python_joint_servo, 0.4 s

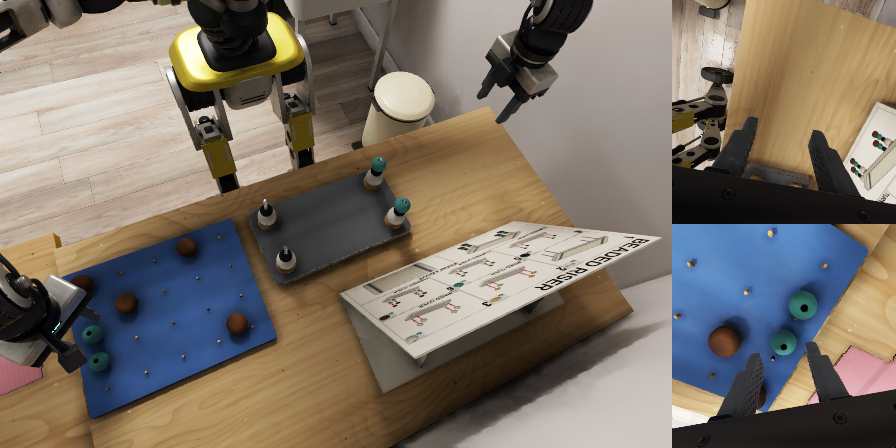R joints 100 67 -118 83 -84 73 -25, 453 -438 57, 0 0 -100, 64 -77 0, 43. L joints 86 78 -76 112 -87 100 126, 377 370 175, 0 0 -100, 100 4 0, 53. Torso joints 432. Base. Camera 682 -173 740, -32 26 -91, 42 90 11
right.servo_j([1.750, 1.164, -2.056, 1.457, -1.458, 1.266, -0.434])
right.gripper.move(0.043)
left.servo_j([1.495, 1.369, -1.324, 1.950, -1.520, 1.737, 2.196])
left.gripper.move(0.053)
torso.move(0.432)
base.move(0.000, 0.000, 0.000)

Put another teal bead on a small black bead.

right.servo_j([1.666, 1.143, -2.065, 1.430, -1.470, 1.173, -0.426])
